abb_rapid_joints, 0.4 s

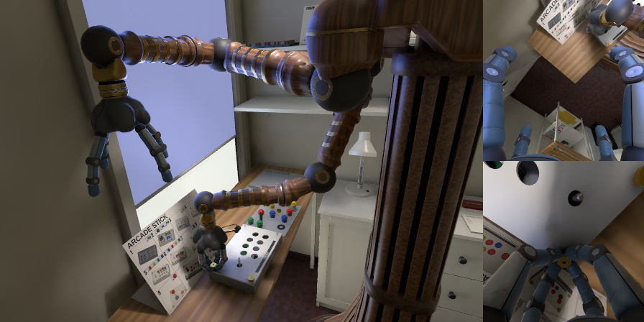R joints -79 35 60 66 -30 -86 -58, 526 228 918, 0 1 -100, 9 100 1, 18, tips 0 -18 178, 19 -1 179, 2 20 180, -19 0 179. L joints -27 98 80 118 -102 -95 -2, 526 488 1449, 0 0 -100, 0 -100 0, 195, tips 0 110 179, 110 0 179, 0 -110 179, -110 0 179. Torso joints 643. Base. Camera -27 913 1722, 45 -80 -39, -88 -47 -7
T_ROB_R: MoveAbsJ [-79.4,35.0,60.0,66.4,-29.5,-85.8,-58.4], vmax, fine, tool0;
T_ROB_R: g_MoveTo 18.4;
T_ROB_R: Set_thumb [0.0,-17.7,178.3];
T_ROB_R: Set_index [19.0,-0.6,179.0];
T_ROB_R: Set_middle [1.7,20.3,179.6];
T_ROB_R: Set_ring [-18.6,-0.2,179.1];
T_ROB_L: MoveAbsJ [-27.5,97.8,79.8,117.8,-101.6,-95.2,-1.6], vmax, fine, tool0;
T_ROB_L: g_MoveTo 195.4;
T_ROB_L: Set_thumb [0.0,109.8,178.8];
T_ROB_L: Set_index [109.9,0.0,178.8];
T_ROB_L: Set_middle [0.0,-109.9,178.8];
T_ROB_L: Set_ring [-109.9,0.0,178.8];
Set_torso [643.0];
Set_base [0.0,0.0,0.0];

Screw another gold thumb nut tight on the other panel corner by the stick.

T_ROB_R: MoveAbsJ [-82.2,39.8,70.3,65.6,-37.4,-83.1,-14.9], vmax, fine, tool0;
T_ROB_R: g_MoveTo 3.0;
T_ROB_R: Set_thumb [0.0,-10.8,174.3];
T_ROB_R: Set_index [6.7,1.2,172.7];
T_ROB_R: Set_middle [-5.0,5.7,172.5];
T_ROB_R: Set_ring [-5.3,-0.2,172.2];
T_ROB_L: MoveAbsJ [-27.5,97.8,79.8,117.7,-101.6,-95.2,-1.5], vmax, fine, tool0;
